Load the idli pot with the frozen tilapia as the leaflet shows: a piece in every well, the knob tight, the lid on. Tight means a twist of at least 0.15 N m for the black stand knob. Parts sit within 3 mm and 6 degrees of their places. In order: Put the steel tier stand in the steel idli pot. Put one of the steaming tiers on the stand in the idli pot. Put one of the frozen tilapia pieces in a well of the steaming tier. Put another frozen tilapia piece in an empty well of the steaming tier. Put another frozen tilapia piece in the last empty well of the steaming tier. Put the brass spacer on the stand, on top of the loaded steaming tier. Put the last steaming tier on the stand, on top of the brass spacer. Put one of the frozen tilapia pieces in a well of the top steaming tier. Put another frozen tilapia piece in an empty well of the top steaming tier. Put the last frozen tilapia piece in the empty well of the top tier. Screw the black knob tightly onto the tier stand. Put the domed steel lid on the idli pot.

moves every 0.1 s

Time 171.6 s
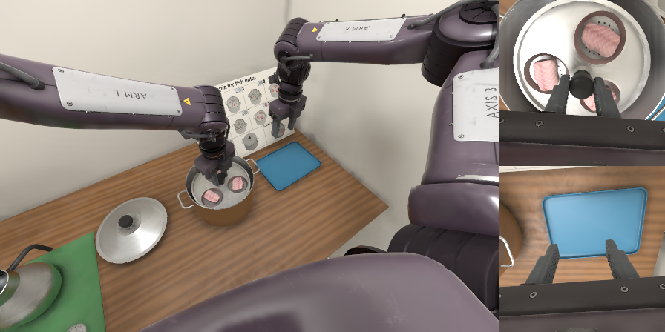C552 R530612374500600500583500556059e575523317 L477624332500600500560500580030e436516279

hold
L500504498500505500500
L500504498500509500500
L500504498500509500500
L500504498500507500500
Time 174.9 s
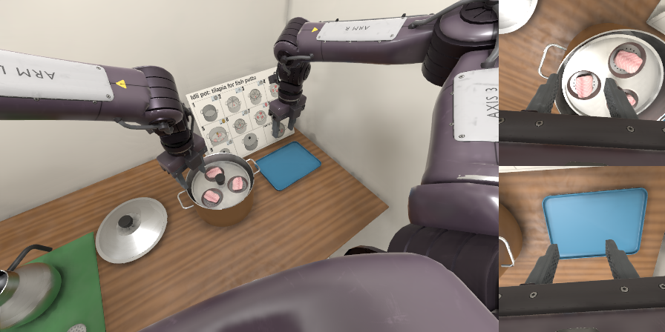C552 R530612374500600500583500556059e575523317 L457613325501600500556500583058e419506267

L443503477500477500500e456508479
L444507478500477501500e452519479
L446515478500477501500e451532481
L447522479499478500500e454538480
L448527480499479500500e462535479
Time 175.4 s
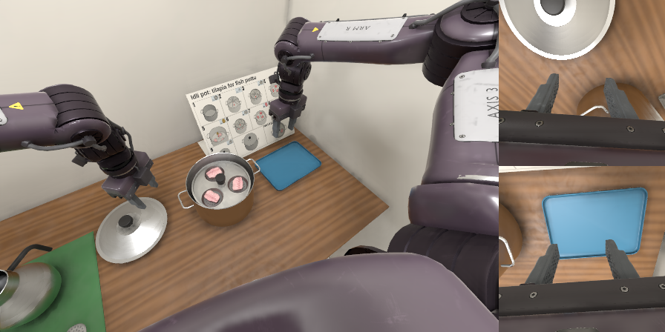C552 R531612374500600500583500556059e576523317 L426619314500600500515500599058e392518254

L451529481500480500500e469535479
L458526483500483501500e477528481
L466521485500486501500
L478515490500490501500
L488511495500495500500
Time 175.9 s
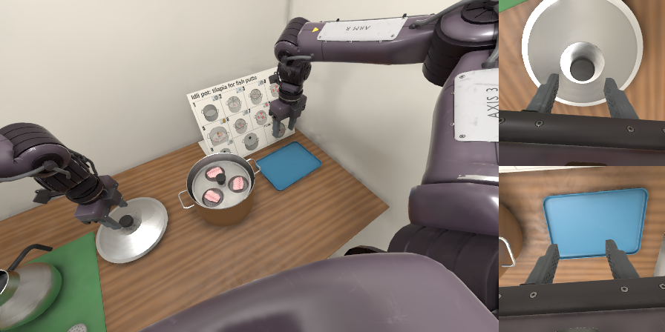C552 R531612374500600500583500556059e576523317 L406633306500600500485500599058e380530244

L495505498500498500500e498509501
hold
hold
hold
hold
hold
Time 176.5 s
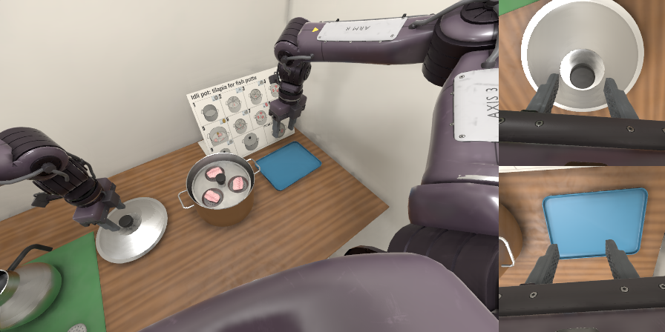C552 R531612374500600500583500556059e576523317 L404634305500600500483500599058e379532243

L501500500
hold
L501499499
hold
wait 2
L501504499
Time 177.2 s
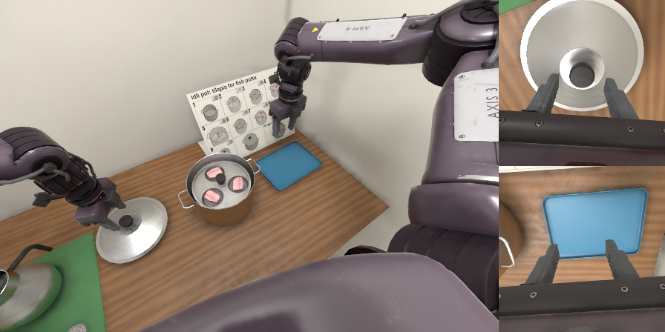C552 R531612374500600500583500556059e576523317 L404634305500600500483500599058e379532243

L502509500
L502514499
L501517499
L501515499501500500500e499514504
L500509499e499513503
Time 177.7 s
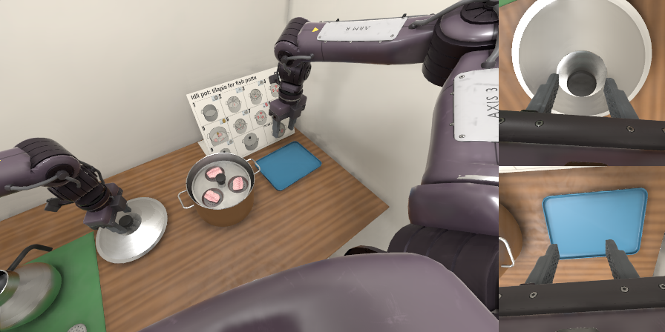C552 R531612374500600500583500556059e576523317 L405642306500600500483500599058e379537245

L500504498e499507501
hold
hold
L501499500500500500469
hold
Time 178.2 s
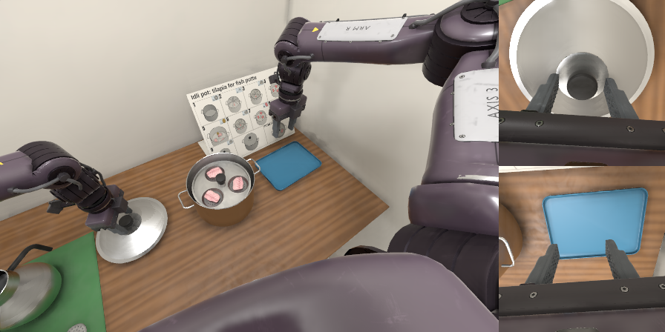C552 R531612374500600500583500556059e576523317 L405643306500600500483500599058e379539245

L500500499
hold
hold
hold
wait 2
L500492499
